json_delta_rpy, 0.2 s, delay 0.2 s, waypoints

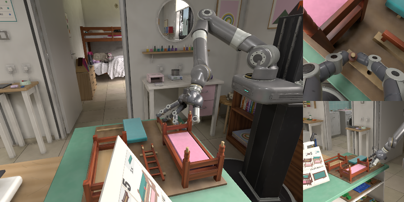R 494 172 54, 42 49 -76, 75 -66 0, 10, tips 0 -19 175, 30 119 162, 0 14 176, -30 114 166. Base. Camera 639 842 438, -1 -93 -36, -100 2 -2

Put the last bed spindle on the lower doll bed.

{"arm": {"position": {"x": 2.4, "y": 1.4, "z": 29.0}, "rotation": {"roll": -0.1, "pitch": 0.0, "yaw": 0.5}, "grip": 0.00, "thumb": {"thumb_x": 0.0, "thumb_y": 11.5, "thumb_z": -4.2}, "index": {"index_x": 0.0, "index_y": -17.5, "index_z": 11.7}, "middle": {"middle_x": 0.0, "middle_y": -16.5, "middle_z": -6.0}, "ring": {"ring_x": 0.0, "ring_y": -5.6, "ring_z": 4.1}}, "base": {"forward": -0.3, "left": 0.0, "turn_left": 0.0}}
